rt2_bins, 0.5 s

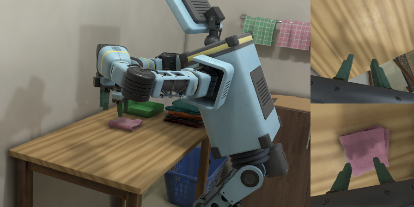R 507 19 885, -1 -25 -97, -1 -97 25, 49. L 416 369 1011, 0 0 -100, -71 71 0, 39. Base. Camera -375 1754 1461, 37 -89 -26, -91 -40 8

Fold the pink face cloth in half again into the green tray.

0 128 136 114 123 128 128 142 128 128 128 127 128 128 165 128 128 128
